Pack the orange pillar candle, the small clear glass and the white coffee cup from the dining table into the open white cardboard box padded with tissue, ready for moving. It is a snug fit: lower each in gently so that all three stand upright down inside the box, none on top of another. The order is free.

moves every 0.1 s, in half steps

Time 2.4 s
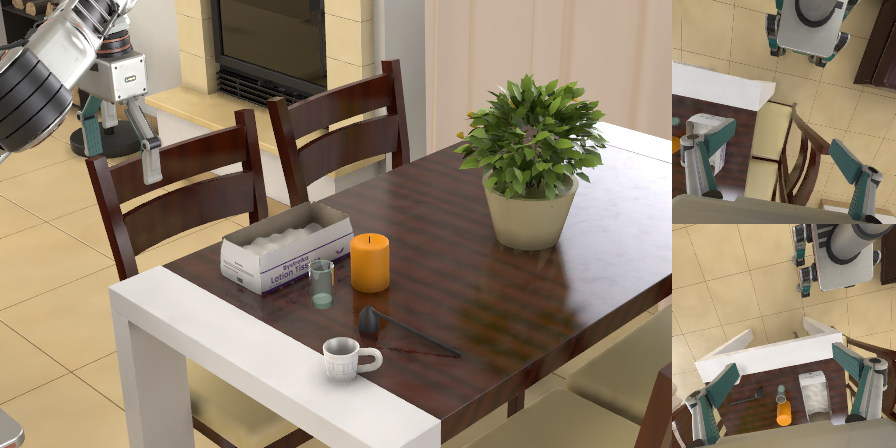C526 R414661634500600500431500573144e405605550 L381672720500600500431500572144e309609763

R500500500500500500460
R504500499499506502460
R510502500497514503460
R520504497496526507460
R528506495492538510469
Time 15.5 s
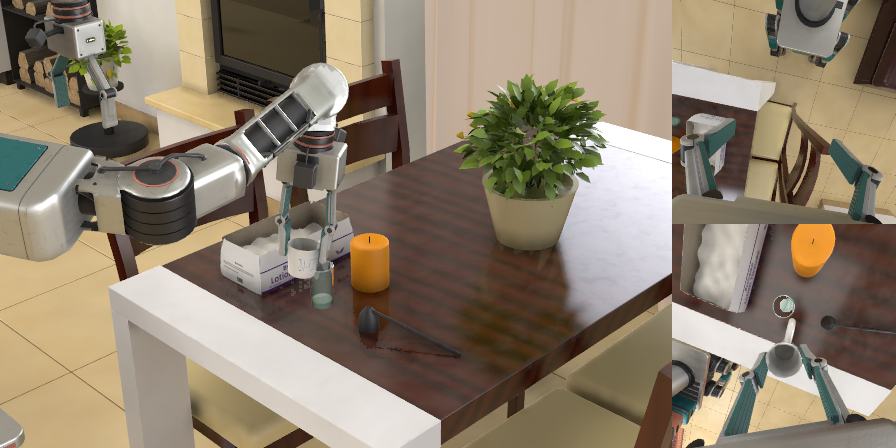C526 R478706656488599501597512480053e434655589 L381672720500600500431500572144e309609763

R479500592509450494500
R479500592509450494500
R477498592509450494500
R477498594509450494500
R476498598509450494500
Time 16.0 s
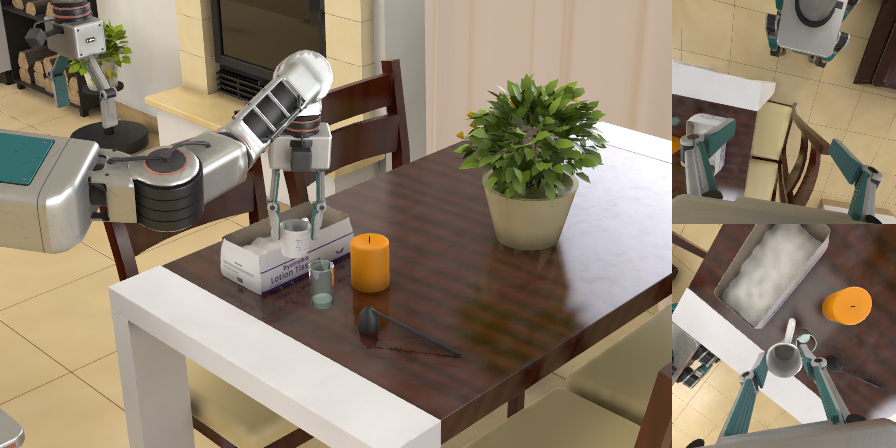C526 R474706675492600503599508515053e435655601 L381672720500600500431500572144e309609763

R477498600509450494500
R475500603509452494500
R476500605508452492500
R475500603507454494500
R477502594507460494500
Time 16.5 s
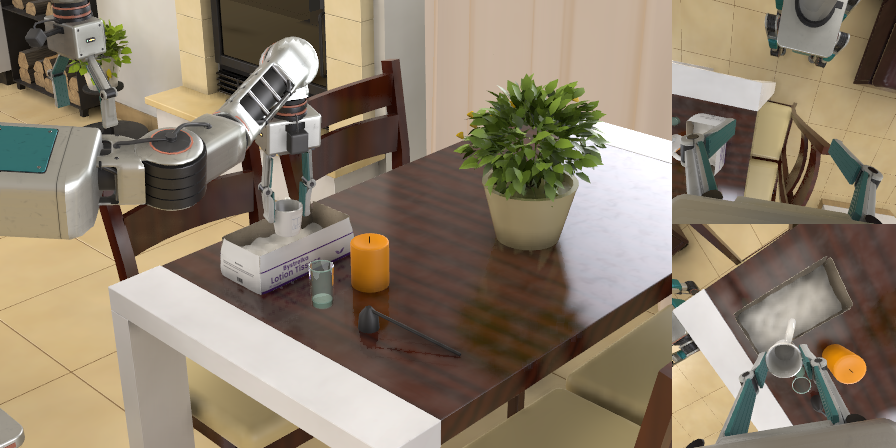C526 R469706695494600506589503546053e435654615 L381672720500600500431500572144e309609763

R480506579505468497500e487506567
R487508557505480497500
R490510537
R495510520
hold
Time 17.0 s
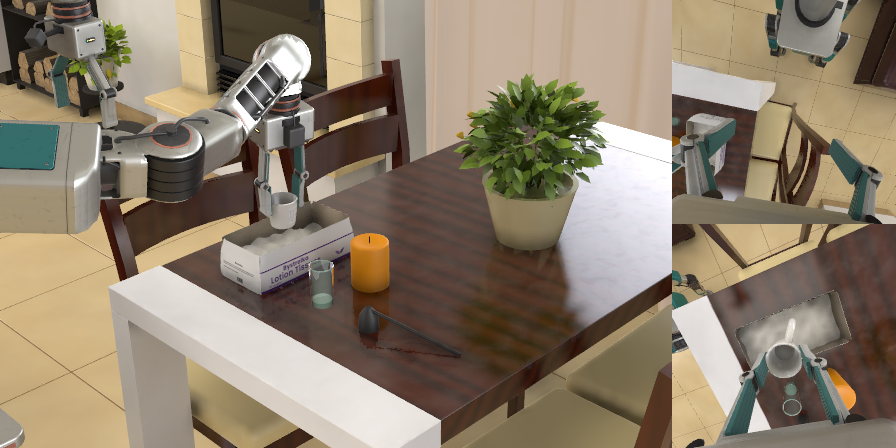C526 R467708704495600507583500556053e433655625 L381672720500600500431500572144e309609763

hold
hold
hold
R503522505498498499500
R504544509
R504566509
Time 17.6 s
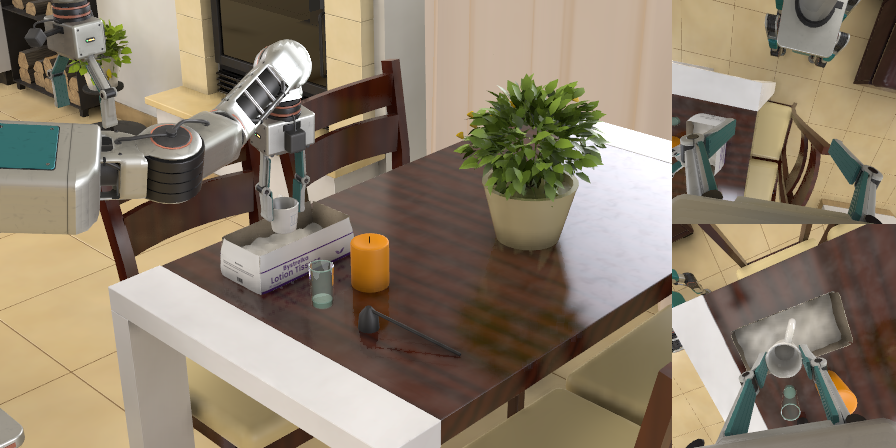C526 R467712705495600507583500556053e433656626 L381672720500600500431500572144e308609763

R501574506
R500574502
R500568500
R500560500
R500550500
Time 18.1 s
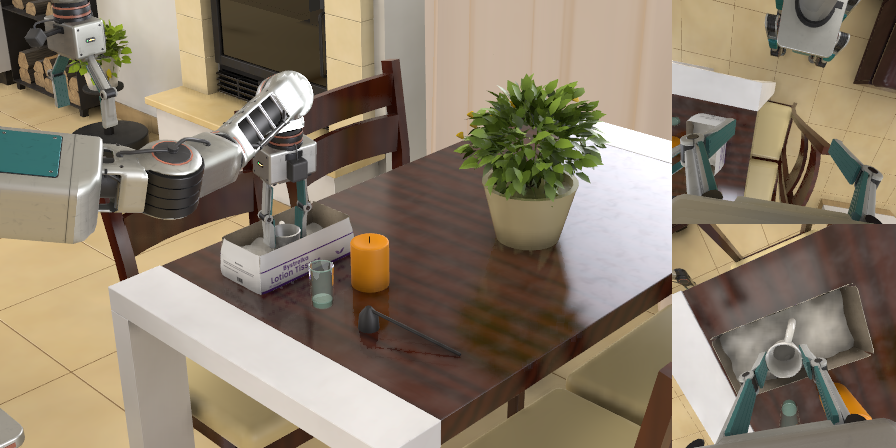C526 R468724706495600506582500557053e431663627 L381672720500600500431500572144e308609763

R500540500
R500530500
R500520500
R500510500
hold
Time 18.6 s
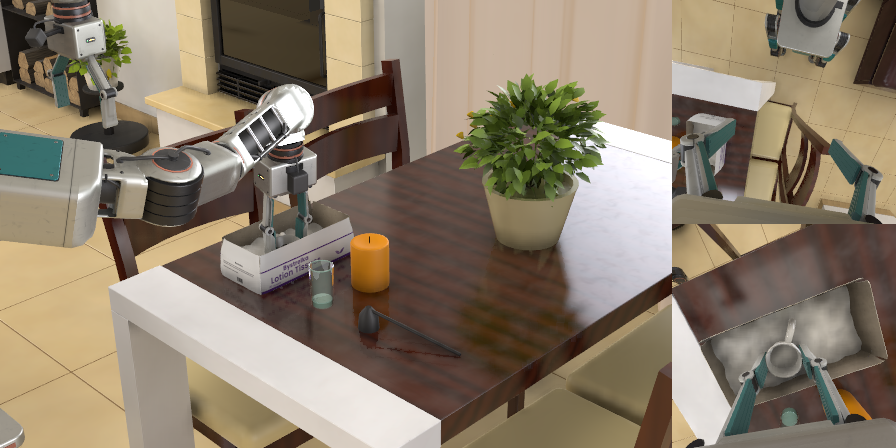C526 R468730706495600507582500557053e431666627 L381672720500600500431500572144e308609763

hold
hold
R500502500500500500510
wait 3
R500500500
hold
R500496500
